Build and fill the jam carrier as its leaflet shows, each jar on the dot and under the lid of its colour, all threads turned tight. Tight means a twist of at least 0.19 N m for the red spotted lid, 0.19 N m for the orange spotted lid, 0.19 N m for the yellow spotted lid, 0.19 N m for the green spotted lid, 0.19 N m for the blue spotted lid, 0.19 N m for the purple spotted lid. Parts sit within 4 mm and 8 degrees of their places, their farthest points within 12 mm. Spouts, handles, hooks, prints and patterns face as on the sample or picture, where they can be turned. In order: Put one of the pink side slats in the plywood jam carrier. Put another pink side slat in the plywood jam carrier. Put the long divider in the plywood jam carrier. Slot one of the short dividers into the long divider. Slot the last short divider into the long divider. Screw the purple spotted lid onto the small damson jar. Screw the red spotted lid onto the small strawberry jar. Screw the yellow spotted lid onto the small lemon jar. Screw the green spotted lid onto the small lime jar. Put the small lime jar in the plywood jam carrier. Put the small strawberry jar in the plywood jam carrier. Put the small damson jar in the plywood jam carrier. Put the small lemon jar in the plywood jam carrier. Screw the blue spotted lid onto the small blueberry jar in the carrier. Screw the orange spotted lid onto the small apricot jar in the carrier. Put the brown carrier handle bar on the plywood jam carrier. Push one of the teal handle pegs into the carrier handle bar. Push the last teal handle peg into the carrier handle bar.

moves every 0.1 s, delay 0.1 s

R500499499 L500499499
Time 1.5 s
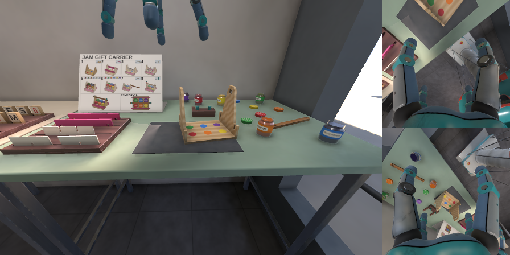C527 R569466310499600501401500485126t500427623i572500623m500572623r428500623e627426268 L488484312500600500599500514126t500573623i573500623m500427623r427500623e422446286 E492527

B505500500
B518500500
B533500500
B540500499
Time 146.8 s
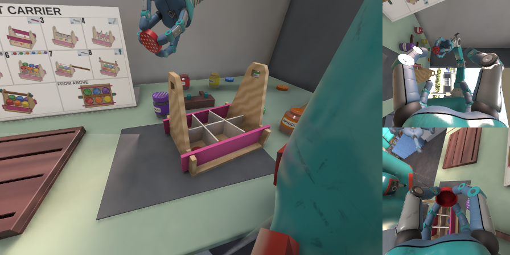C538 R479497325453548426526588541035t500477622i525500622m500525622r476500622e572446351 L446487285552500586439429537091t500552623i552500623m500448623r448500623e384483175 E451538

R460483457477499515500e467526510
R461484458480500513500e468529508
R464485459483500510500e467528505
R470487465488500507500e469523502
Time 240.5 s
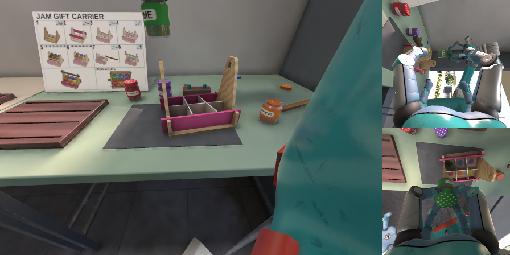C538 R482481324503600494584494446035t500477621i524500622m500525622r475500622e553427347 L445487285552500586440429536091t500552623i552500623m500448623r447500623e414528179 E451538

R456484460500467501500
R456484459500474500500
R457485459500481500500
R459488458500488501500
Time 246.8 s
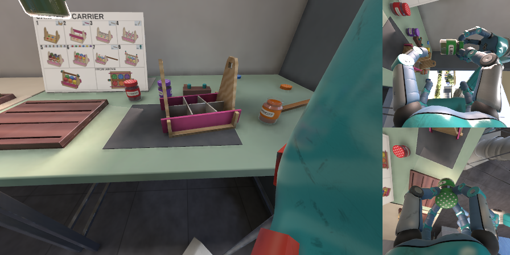C538 R455477311495600496467494406035t500477621i524500622m500525622r475500622e526410331 L445487285552500586440429537091t500553623i552500623m500448623r447500623e414528179 E451538

R508523553500489500500
R508525553500489500500
R509526552501488500500
R511527550501488500500
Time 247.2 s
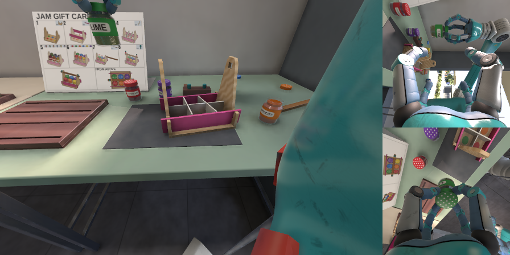C538 R458488335496600495483495402035t500477621i524500622m500525622r475500622e530420340 L445487285552500586440429537091t500553623i552500623m500448623r447500623e414528179 E451538

R513528549501488500500
R514530547501488501500
R516531546501489501500
R519531544501489500500
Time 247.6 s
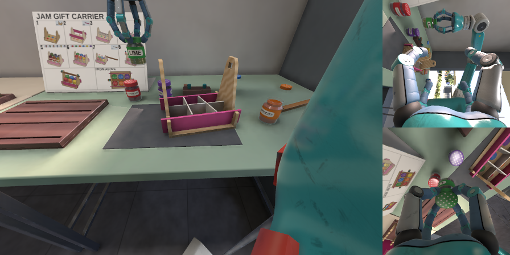C538 R463501357497600496501496400035t500477621i524500622m500525622r475500622e534431347 L445487285552500586440429537091t500553623i552500623m500448623r447500623e414528179 E451538

R521532542500489500500e504522509
R522533538500491500500
R522533532501492500500
R518531523501495500500
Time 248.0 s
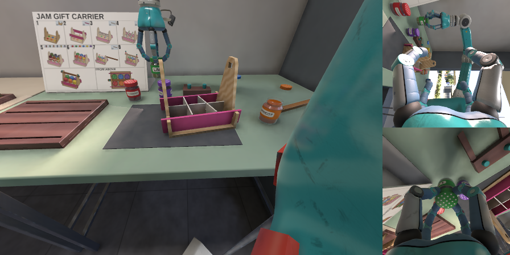C538 R471516376497600495516496401035t500477621i524500622m500525622r475500622e536441351 L445487285552500586440429536091t500553623i552500623m500448623r447500623e414528179 E451538

R511527513500497501500
R505519505
R502511501
R500504499501500500500
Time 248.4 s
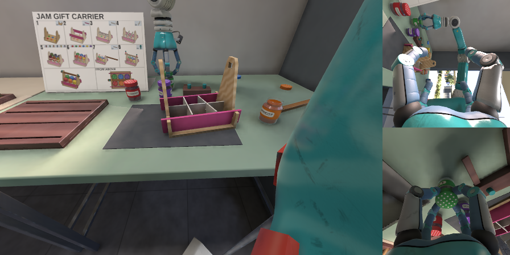C538 R477528383497600495522496402035t500477621i524500622m500525622r475500622e537449353 L445487285552500586440429537091t500553623i552500623m500448623r447500623e414528179 E451538

R501502499
hold
hold
R501500499t500525486i464500476m501464477r535500477
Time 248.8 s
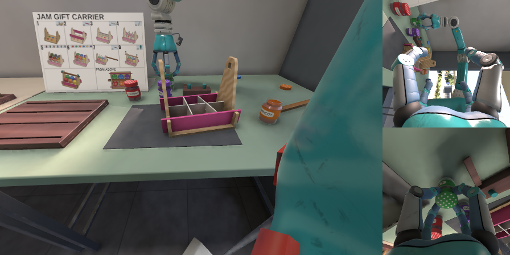C538 R476529383497600496522497402035t500477621i524500622m500526622r475500622e537449353 L445487285552500586440429536091t500553623i552500623m500448623r447500623e414528179 E451538

R501499499t500509497i486500495m500486495r514500495
Rt500499500i500500501m500500501r499500500
Rt500498500i501500500m500501500r498500500
Rt500497500i502500500m500502500r498500500
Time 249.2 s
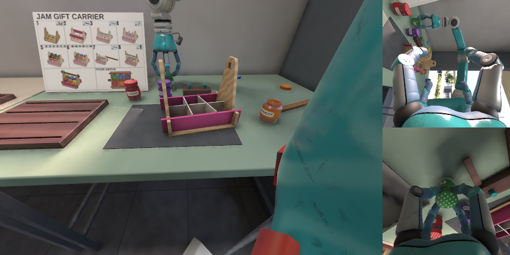C538 R476529383497600496522497402038t500475622i525500623m500527623r474500623e537449353 L445487285552500586440429536091t500553623i552500623m500448623r447500623e414528179 E451538

Rt500497500i503500500m500503500r497500500
R501496499t500492500i508500500m500507500r493500500
R501491499t500494501m500506500
R501486500t500495501m500504500
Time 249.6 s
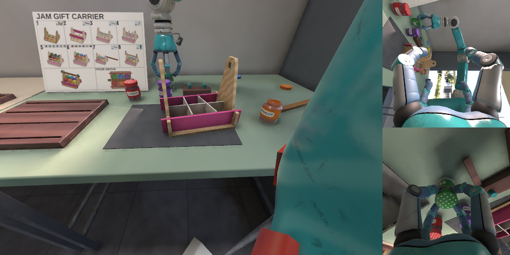C538 R477529383497600496522497402047t500470622i529500623m500531623r470500623e537449353 L445487285552500586440429537091t500553623i552500623m500448623r447500623e414528179 E451538

R500484500
R500485499
R500489499
R501494500
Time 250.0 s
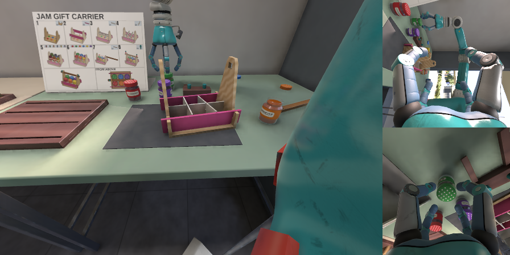C538 R477523383497600496522497402055t500466623i534500623m500534623r466500623e538446353 L445487285552500586440429536091t500553623i552500623m500448623r447500623e414528179 E451538

R501497500
hold
hold
Rt500498501i504500501m500502501r497500501
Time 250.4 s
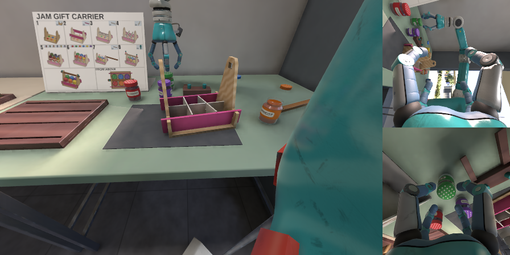C538 R477522383497600496522497402055t500466623i534500623m500534623r465500623e538446353 L445487285552500586440429537091t500553623i552500623m500448623r447500623e414528179 E451538

Rt500489503i519500503m500511503r484500503
Rt500478503i541500498m500525503r460500499
Rt500469500i550500489m500532500r449500489
Rt500476498i542500484m500527497r457500483
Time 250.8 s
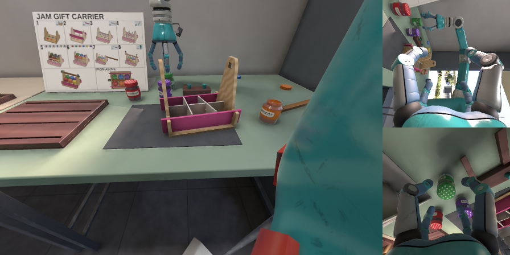C538 R477522383497600496522497402078t500454626i553500626m500546626r448500626e538446353 L445487285552500586440429537091t500553623i552500623m500448623r447500623e414528179 E451538

Rt500484496i519500490r475500486
Rt500493498i510500492r488500492
Ri506500495r495500496
Ri505500496
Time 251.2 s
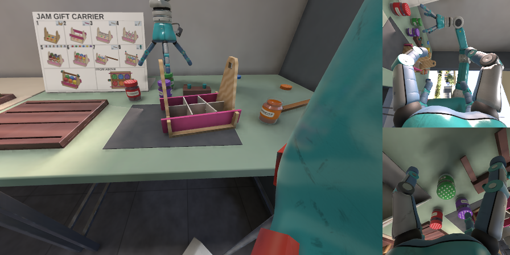C538 R477522383497600496522497402126t500429623i591500612m500572624r405500610e538446353 L445487285552500586440429537091t500553623i552500623m500448623r447500623e414528179 E451538

R501496499500498500500t500510500m500492499
R500493499500495500500t500512500m500488500
R500487500500488499500t500511499m500490499
R500480500501480498500t500508499m500490499
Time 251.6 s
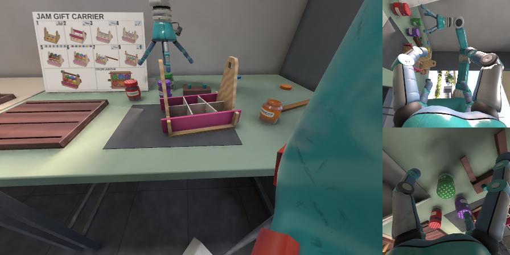C538 R477521383497600496525497403115t500436624i596500609m500565624r406500611e539445353 L445487285552500586440429537091t500553623i552500623m500448623r447500623e414528179 E451538

R500473499501471498500t500506500m500489500
R500465499501462498500t500505500m500488500
R500461499502455498500t500505500m500488500e500483495
R500461499503452498500t500506500m500488500
